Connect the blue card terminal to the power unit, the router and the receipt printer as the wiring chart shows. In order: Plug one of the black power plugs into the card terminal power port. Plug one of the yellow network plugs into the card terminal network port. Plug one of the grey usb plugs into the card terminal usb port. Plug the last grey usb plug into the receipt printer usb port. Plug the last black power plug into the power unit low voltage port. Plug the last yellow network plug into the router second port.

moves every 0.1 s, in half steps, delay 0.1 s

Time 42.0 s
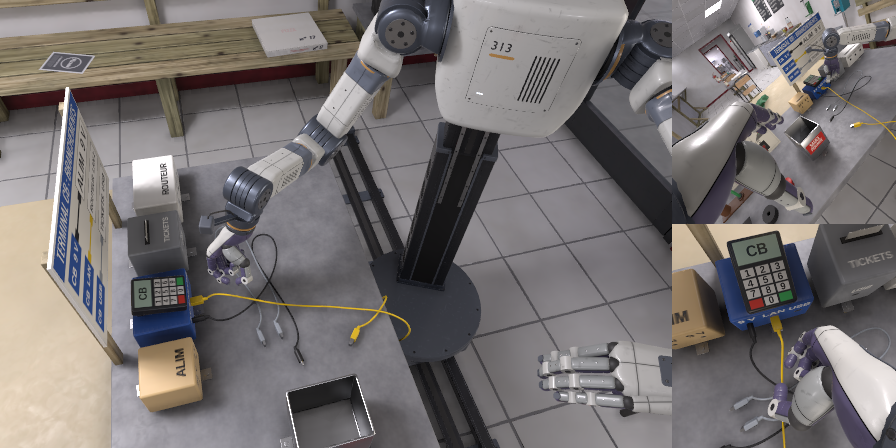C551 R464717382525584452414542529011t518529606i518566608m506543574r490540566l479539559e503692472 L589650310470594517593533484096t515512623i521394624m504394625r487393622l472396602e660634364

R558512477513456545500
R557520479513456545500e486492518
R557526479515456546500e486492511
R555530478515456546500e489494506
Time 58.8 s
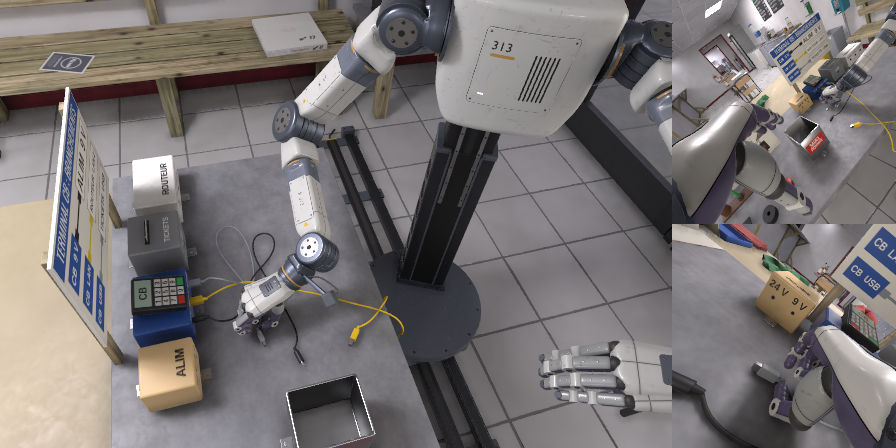C551 R471739369476594477416468457010t517530606i517565608m507544574r490540566l479539559e489684471 L590650310470594517593533484096t515512623i521394624m504394625r487393622l472396602e660634364

Ri501495500
Ri500495500
Ri500495500
Rt500502500i501495500
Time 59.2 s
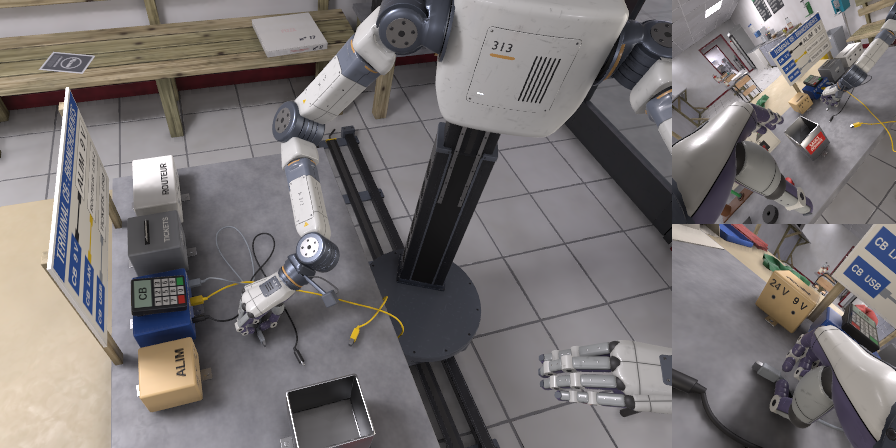C551 R471739369476594477416468457003t518534606i518559608m507544574r490540566l479539559e489684471 L590650310470594517593533484096t515512623i521394624m504394625r487393622l472396602e660634364

Rt500503500i501495500
Rt500503500i501495500
Rt499498500i500495499
Rt500503498i500496498
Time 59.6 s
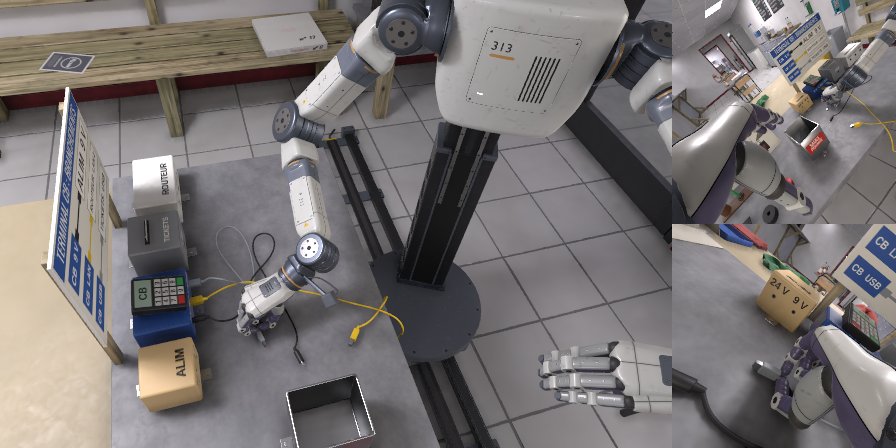C551 R471739369476594477416468457000t518536607i519553609m507544574r490540566l479539559e489684471 L590650310470594517593533484096t515512623i521394624m504394625r487393622l472396602e660634364

Rt500504498i501496497m500500499r500500498l500500499
R502502500i501496497m500500498l500501498
R500496500t500505498i501495497m500500497r500500497
R500488500t501506498i501494497m500500497l500501498
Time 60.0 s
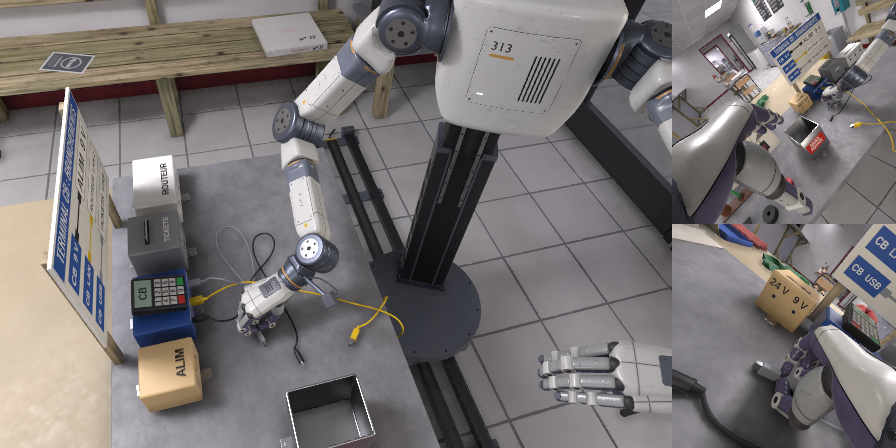C551 R471739369476594477416468457000t518536606i519553608m507544573r490540565l478539558e490684471 L589650310470594517593533484096t515512623i521394624m504394625r487393622l472396602e660634364

R500478502t500507497m500500497r500501498l500500498
R500466502i501493496m500500497r500500497l500500498e484488501
R500460500t500509496i501492495m500500497l501501498
R500466500t501509495i502491495m500500497r500500497l501501498
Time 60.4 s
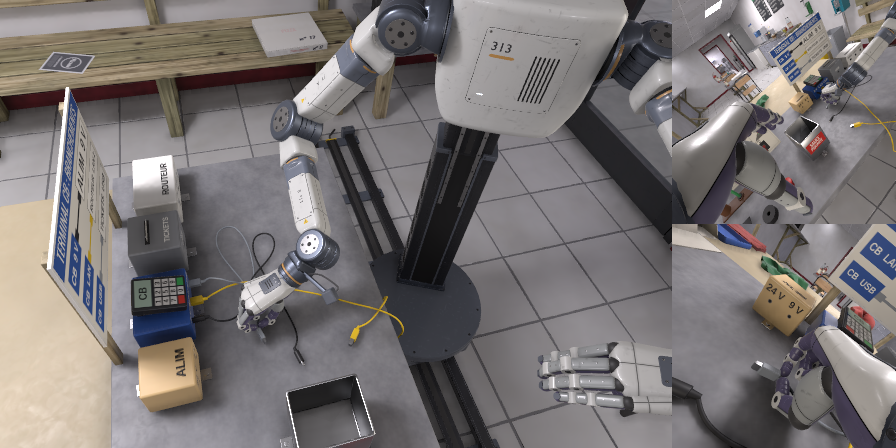C551 R471734369475594477416467457000t518536607i519552608m507544569r490540561l478540556e487682472 L589650310470594517593533484096t515512623i521394624m504394625r487393622l472396602e660634364

R500476500t501510495i502491494m500500497r500500497l501501498
R500486500
Rm500500497r500501498l500500498
hold
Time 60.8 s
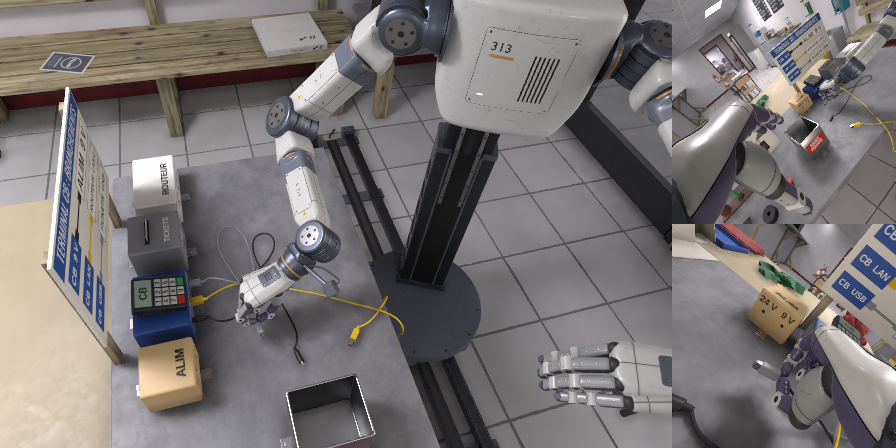C551 R471730369475594477416467457000t518536607i519552608m507544565r490540559l479541553e486682472 L589650310470594517593533484096t515512623i521394624m504394625r487393622l472396602e660634364

hold
R497492505497504493500m500501499r500501499l500501498
R491484513495512485500
R485474526489522473500
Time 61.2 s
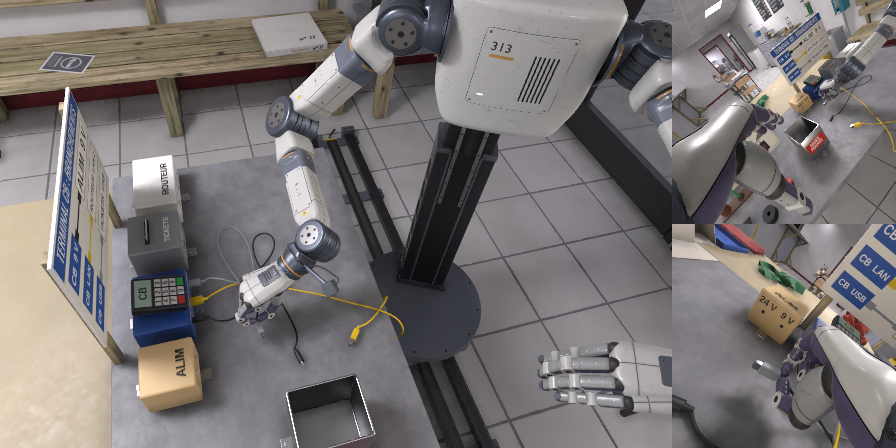C551 R470728370478595476414469459000t518536607i519552608m507545563r490542557l478542551e485681473 L589650310470594517593533484096t515512623i521394624m504394625r487393622l472396602e660634364

R478468537487530465500r499501499
R475464546484536458500
R473466554482538456500t501511494i502490493e492484549
R471472562480538455500t501510495i502490494
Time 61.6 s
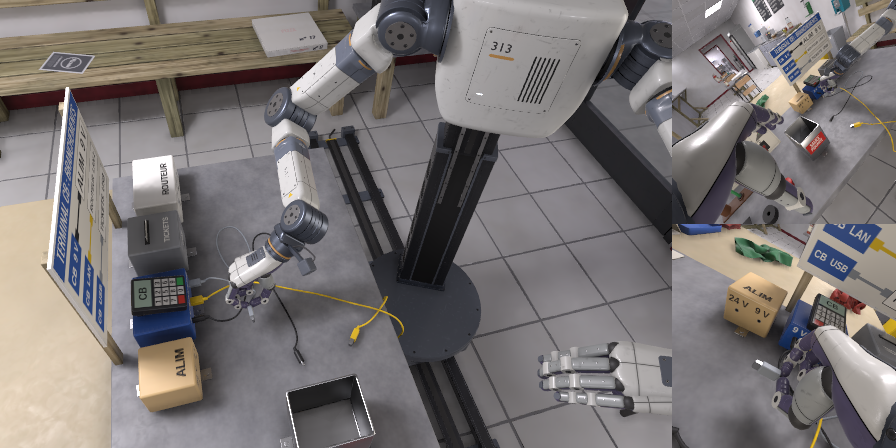C551 R466722377497595469402491483000t518536607i519552608m507545563r490542556l478542551e484679482 L589650310470594517593533484096t515512623i521394624m504394625r487393622l472396602e660634364

R469476565482538456500
R468482569483538454500
R468488569481538453500t501511494
R468496571481538453500t501510495
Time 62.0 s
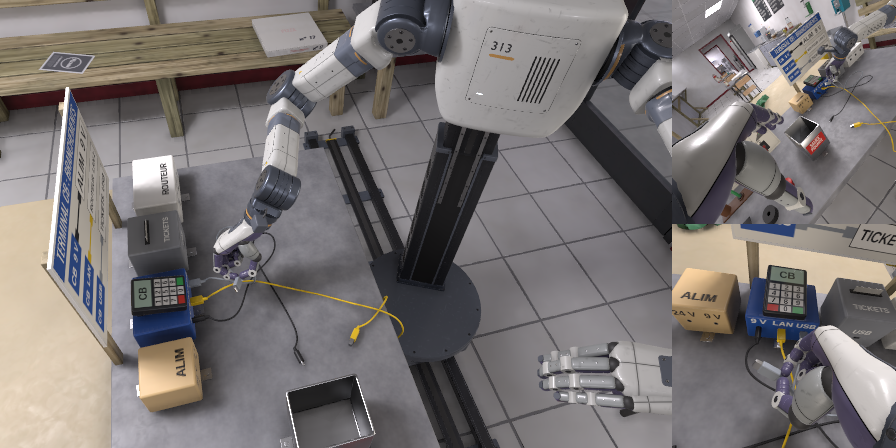C551 R461717391517587454403523509000t518536607i519552609m507545563r490542556l478542551e487677495 L589650310470594517593533484096t515512623i521394624m504394625r487393622l472396602e660634364

R468500571482538456500
R468506569482538456500e536504546
R468510567483538454500
R469516563482538456500
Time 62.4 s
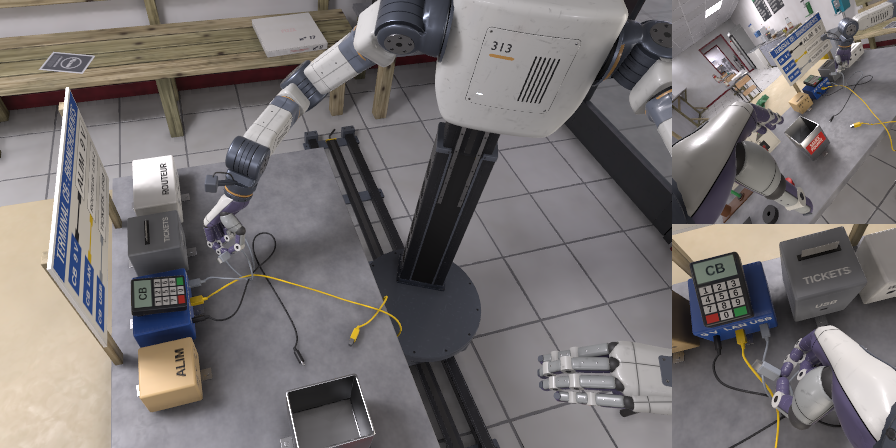C551 R453717407529569434426560530000t518536607i519552609m507545563r490542556l478542551e495678505 L589650310470594517593533484096t515512623i521394624m504394625r487393622l472396602e660634364

R470520559482538456500
R469526551480538455500
R471530545480538455500
R472538537482536456500t501511494i502489493
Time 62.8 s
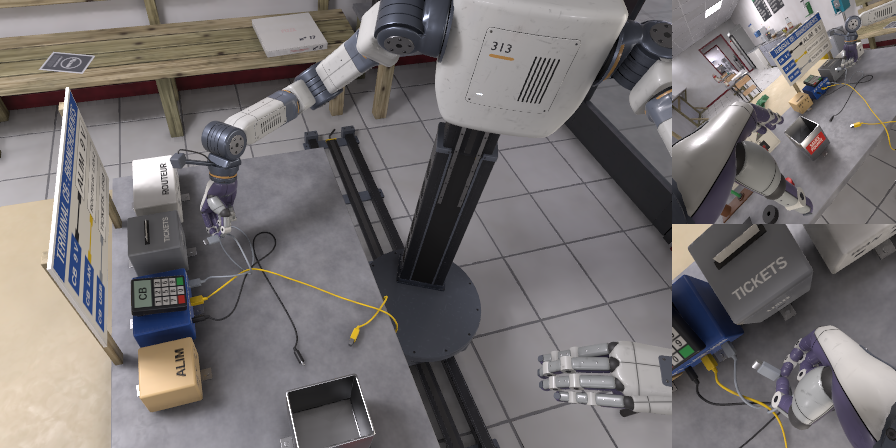C551 R448720416528552419455581536000t518536607i519552609m507545563r490542556l478542551e503682507 L589650310470594517593533484096t515512623i521394624m504394625r487393622l472396602e660634364

R472544529482536456500t501510495i502490494
R472542517485530462500
R474536509489522473500t501511494i502489493
R479526502495514485500i502490493
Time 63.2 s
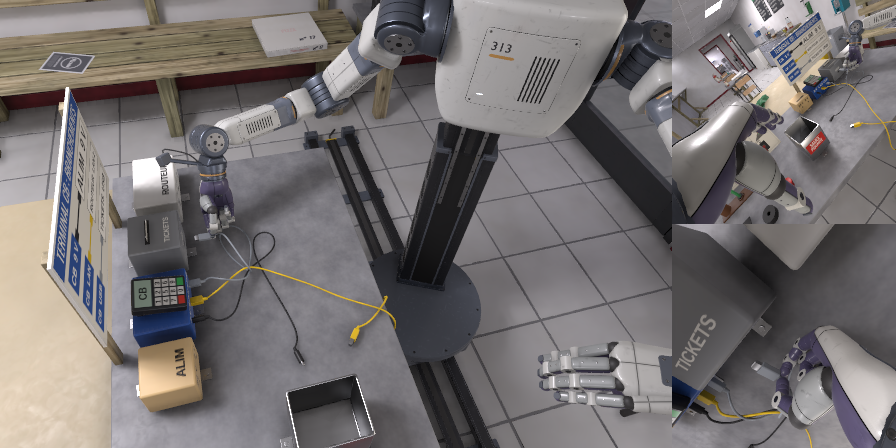C551 R442728421520534408489594532000t518536607i520552609m507545563r490542556l478542551e505685502 L589650310470594517593533484096t515512623i521394624m504394625r487393622l472396602e660634364

R486512499
R494504499
hold
R500500500500500500500
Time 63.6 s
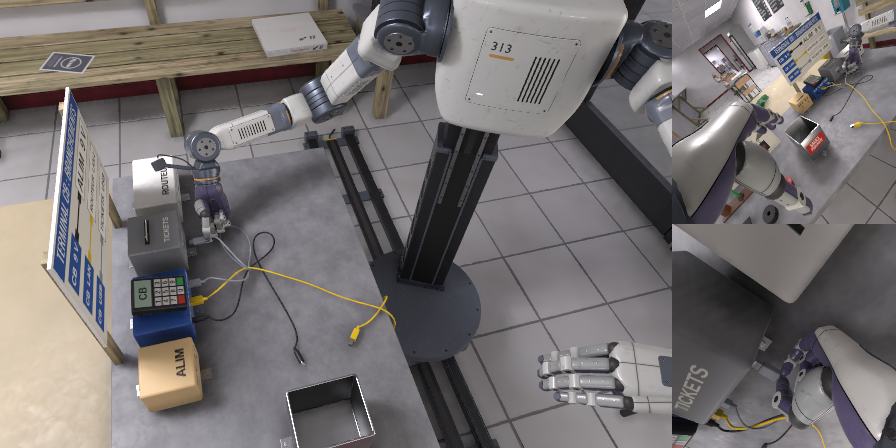C551 R439731421518532407495595531000t517536607i519552609m507545563r490542556l478542551e504686501 L589650310470594517593533484096t515512623i521394624m504394625r487393622l472396602e660634364

hold
hold
R496500499
R492502500498500502500
R492502500
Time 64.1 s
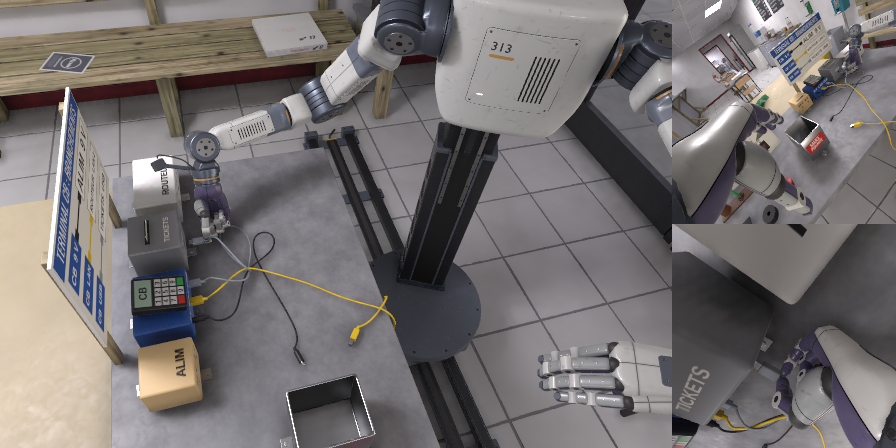C551 R438731421518531407494595531000t517536607i519552609m507545563r490542556l478542551e503686500 L589650310470594517593533484096t515512623i521394624m504394625r487393622l472396602e660634364

R492502500500500502500
R490500498500500502500
R490500498
R490500498
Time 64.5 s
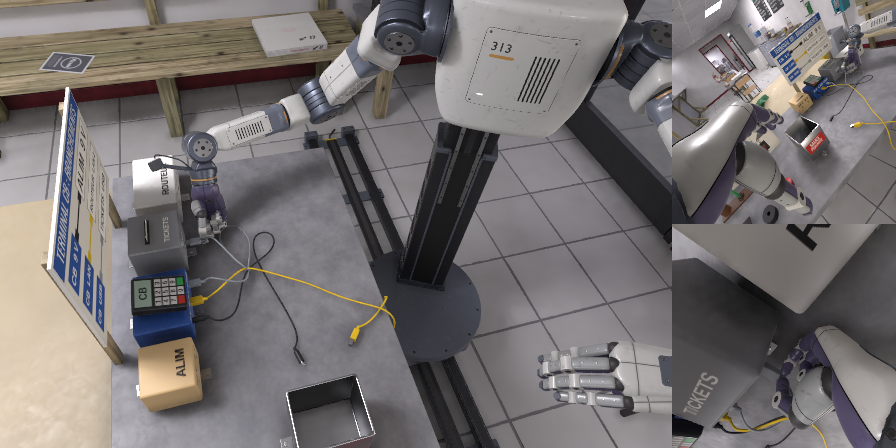C551 R436731421517531406493595530000t517536607i519552609m507545563r490542556l478542551e502686499 L589650310470594517593533484096t515512623i521394624m504394625r487393622l472396602e660634364

R490500498
R492498498i502489493
Rt502513492i503487491
Rt502515491i503486490
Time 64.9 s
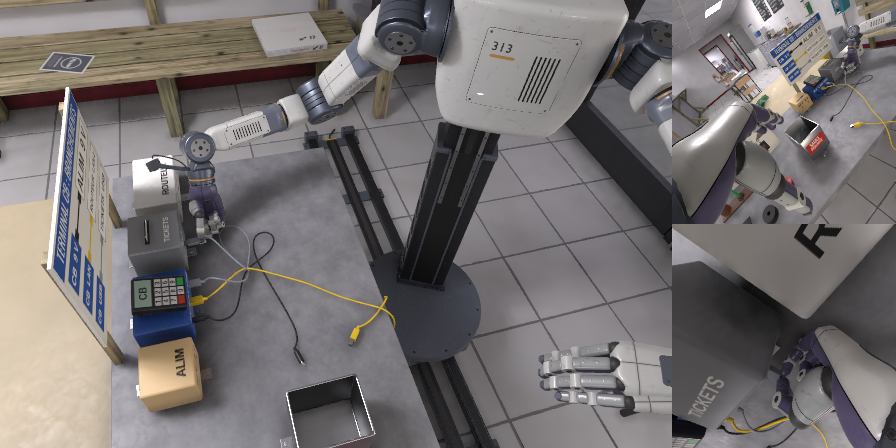C551 R435731421517531406494595530000t517537607i519552609m507545563r490542556l478542551e501685499 L590650310470594517593533484096t515512623i521394624m504394625r487393622l472396602e660634364

Rt502517490i503484488
R494498499t503520488i504482486
R490498498t503520487i504481485
R484498497
R481498494t503520487
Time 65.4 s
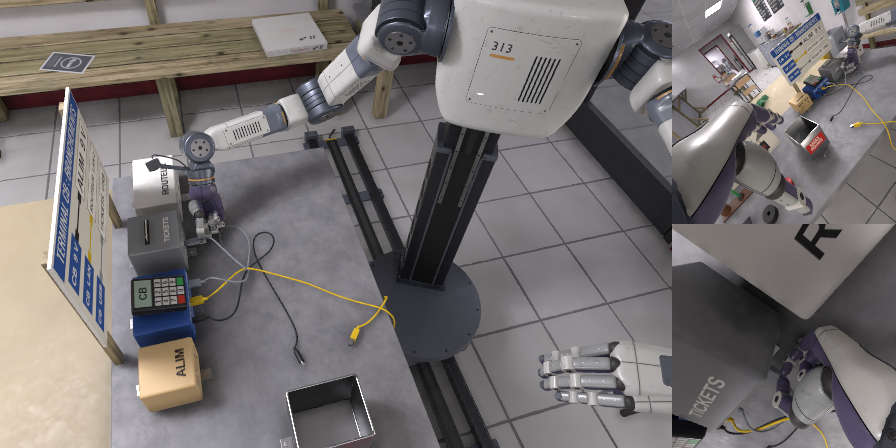C551 R435731421517531406494595530000t517537607i519552609m507545563r490542556l478542551e501685498 L590650310470594517593533484096t515512623i521394624m504394625r487393622l472396602e660634364

R479498494
R479496494
R481498494
R480496496
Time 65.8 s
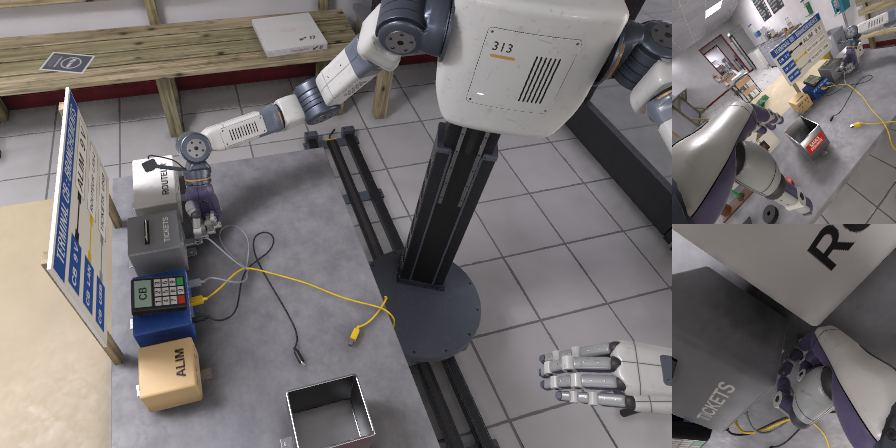C551 R433731420518531407494595530000t516537607i519553609m507545563r490542556l478542551e499685497 L590650310470594517593533484096t515512623i521394624m504394625r487393622l472396602e660634364

hold
hold
hold
R482498497
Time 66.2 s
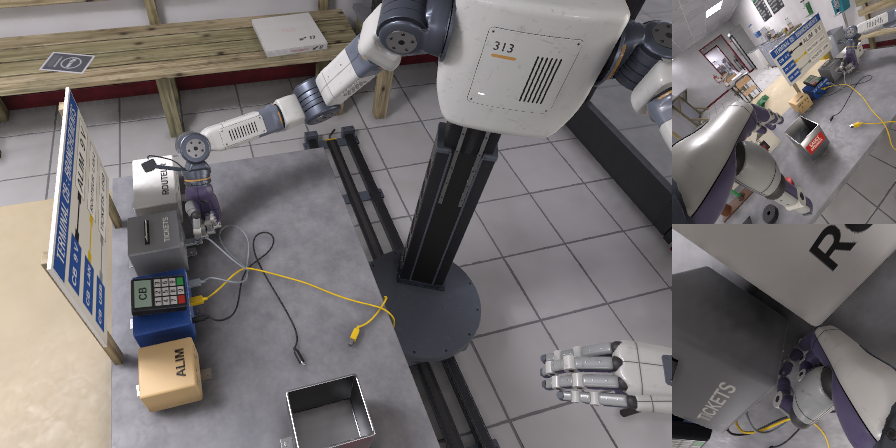C551 R433731420518531407494595530000t516537607i519553609m507545563r490542556l478542551e499685497 L590650310470594517593533484096t515512623i521394624m504394625r487393622l472396602e660634364

R486498497
R494498499
R500498500502500500500
R504498501508500502500t503514491i503487489m500499502r500500502l500499501
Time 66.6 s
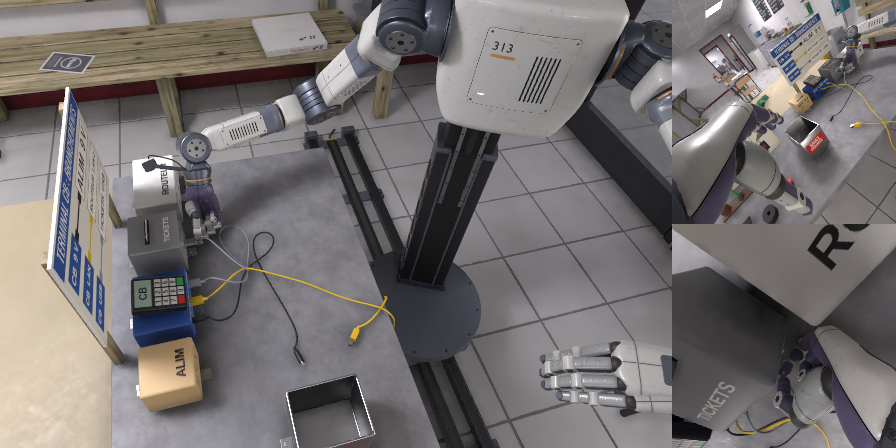C551 R434731420517531406494595530000t516537607i519553609m507545563r490542556l478542551e500685498 L590650310470594517593533484096t515512623i521394624m504394625r487393622l472396602e660634364

R506498501512500502500t502503498i501499496m499499506r500499504l501498505
R508498502516498503500t501495499i499509498m499499510r500499506l501498508
R505496503518498503500t500494500i498510499m500500509r500499504l501498506
R502490509515500505500t499493500i498510500m500500505l500499504
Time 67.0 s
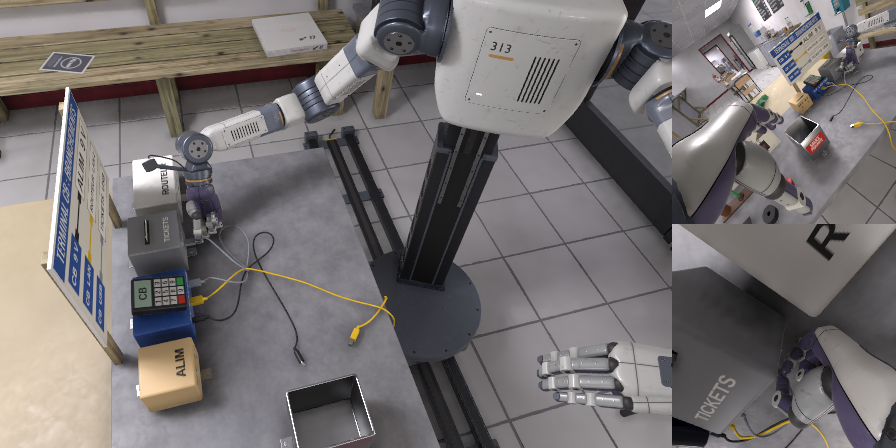C551 R434731421517540410492592539000t519536606i519557607m506544571r490541561l479540557e499684499 L589650310470594517593533484096t515512623i521394624m504394625r487393622l472396602e660634364

R501484515513498505500t499494501m500500502r500500502l500500502e492484519
R507476516511490508500t500497500i500502500e491482525
R510466512507482514500r500500502e493480527
R521460498508470522500r500500502
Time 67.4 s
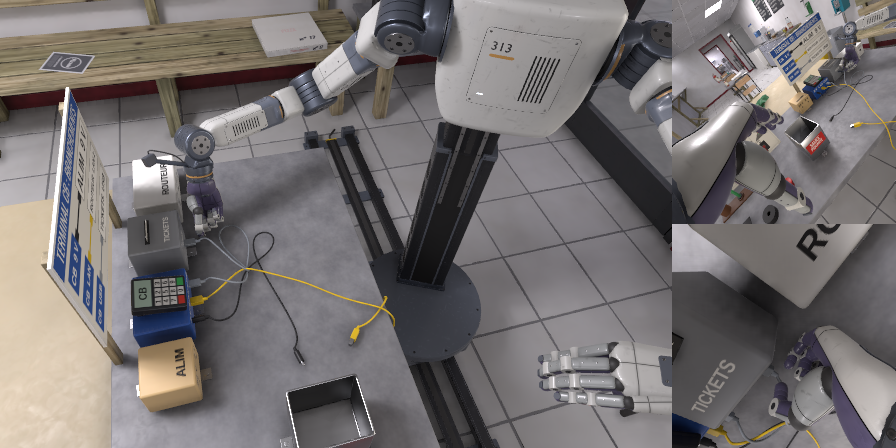C551 R436726424519549415483587547010t518529606i518564607m506544574r490541564l478539559e497680504 L589650310470594517593533484096t515512623i521394624m504394625r487393622l472396602e660634364

R533456480511458529500
R545462460514450533500r500499501
R554468445515448538500r500499501
R565478431513448537500
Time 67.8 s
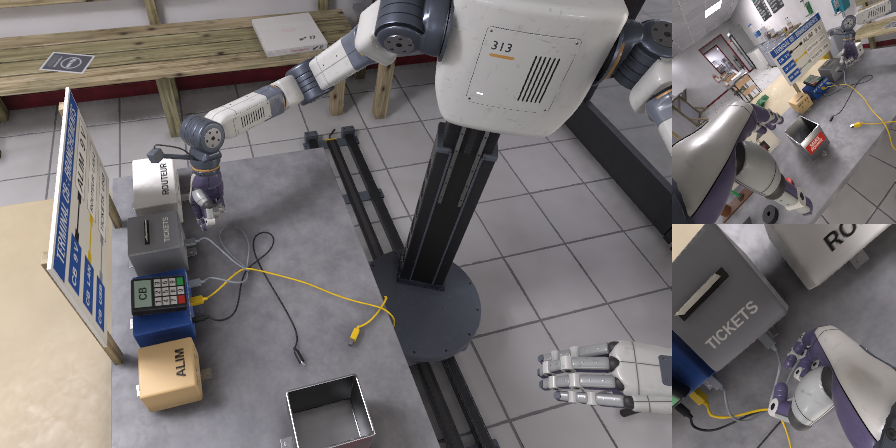C551 R445719417532563430448574542010t518529606i518564607m506544574r490540566l478539559e493676506 L589650310470594517593533484096t515512623i521394624m504394625r487393622l472396602e660634364

R570484422513450535500
R577490411513450535500
R580498404515448536500e450488443
R583506402515448536500
